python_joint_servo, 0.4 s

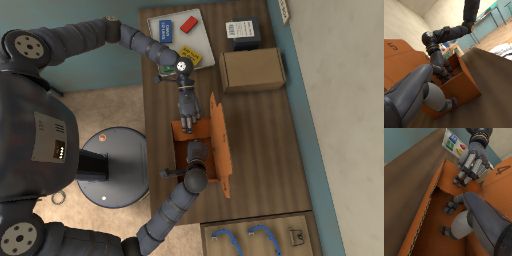R joints 37 25 -43 96 64 -77 -36, 495 -49 17, 1 -2 -100, 17 99 -1, 32, tips 12 19 124, 23 65 124, 6 68 125, -10 41 60, -21 41 54. L joints 39 41 -52 91 118 -55 -74, 482 64 51, 1 -52 -85, -1 85 -52, 44, tips 15 -18 124, 24 -76 125, 6 -77 124, -10 -41 63, -21 -40 57. Torso joints 686. Base. Camera 474 -149 902, 3 23 -97, 99 -12 0
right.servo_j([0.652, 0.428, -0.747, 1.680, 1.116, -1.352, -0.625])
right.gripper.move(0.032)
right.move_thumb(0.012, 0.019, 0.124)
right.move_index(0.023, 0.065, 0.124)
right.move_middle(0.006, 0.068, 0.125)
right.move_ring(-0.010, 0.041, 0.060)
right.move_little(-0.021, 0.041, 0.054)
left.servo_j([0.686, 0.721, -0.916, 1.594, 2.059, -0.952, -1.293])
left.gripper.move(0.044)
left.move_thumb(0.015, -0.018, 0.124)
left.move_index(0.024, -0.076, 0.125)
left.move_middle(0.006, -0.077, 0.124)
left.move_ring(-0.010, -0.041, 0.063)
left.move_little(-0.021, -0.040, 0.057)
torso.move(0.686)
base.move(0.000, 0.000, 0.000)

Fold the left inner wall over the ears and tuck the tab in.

right.servo_j([0.626, 0.425, -0.748, 1.644, 1.127, -1.319, -0.665])
right.gripper.move(0.016)
right.move_thumb(0.016, 0.029, 0.123)
right.move_index(0.023, 0.067, 0.125)
right.move_ring(-0.010, 0.042, 0.059)
right.move_little(-0.022, 0.041, 0.053)
left.servo_j([0.699, 0.713, -0.927, 1.579, 2.046, -0.958, -1.282])
left.gripper.move(0.029)
left.move_thumb(0.016, -0.022, 0.124)
left.move_index(0.024, -0.074, 0.124)
left.move_middle(0.006, -0.076, 0.125)
left.move_ring(-0.010, -0.041, 0.060)
left.move_little(-0.021, -0.041, 0.054)
torso.move(0.684)
